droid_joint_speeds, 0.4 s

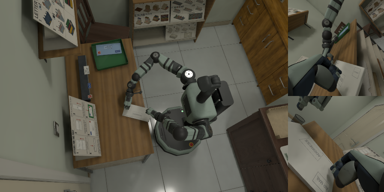R joints 85 53 84 95 26 -17 -107, 546 -118 853, 15 32 -94, 38 86 35, 0, tips 18 37 67, 14 40 105, 5 36 62, -8 33 55. L joints 136 7 38 135 0 38 -38, 390 -46 895, 19 -22 -96, -62 73 -29, 0, tips 18 -37 67, 14 -40 105, 5 -37 62, -8 -33 56. Torso joints 655. Base. Camera 649 456 2589, -13 -35 -93, -98 19 7

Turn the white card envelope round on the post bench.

[0.00, 0.00, 0.00, 0.00, 0.00, 0.01, 0.00, 1.00, 0.000, 0.000, 0.000, 0.000, 0.000, 0.000, 0.000, 0.000, 0.000, 0.000, 0.000, 0.000, -0.21, -0.63, 0.27, -0.25, 0.36, 0.29, 0.62, 1.00, 0.000, 0.000, 0.000, 0.000, 0.000, 0.000, 0.000, 0.000, 0.000, 0.000, 0.000, 0.000, 0.000, 0.000, 0.000, 0.000]
